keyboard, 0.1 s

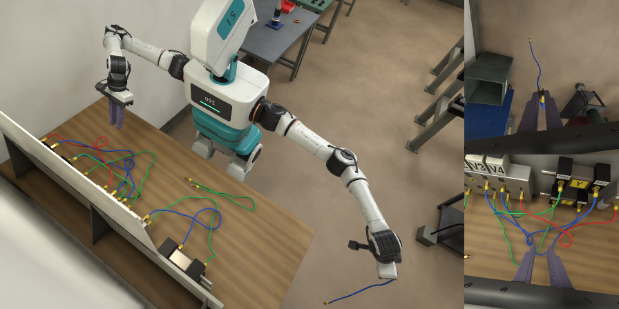R -411 854 719, -20 94 -29, -83 0 56, 26. L 614 913 183, 47 88 -7, 16 0 99, 13. Base. Camera 1095, 8 82 57, 100 -9 0

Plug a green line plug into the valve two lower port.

L> x12
